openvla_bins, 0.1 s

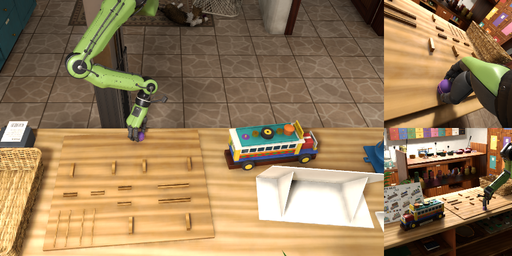R -227 30 1551, -4 70 71, -50 60 -62, 33, tips 15 22 124, 24 70 126, 6 70 125, -10 40 61. Base. Camera 1172, 4 -70 -72

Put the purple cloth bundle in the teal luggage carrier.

128 128 128 128 128 128 49 128 128 128 128 128 128 128 128 128 128 128 128 128 128 128
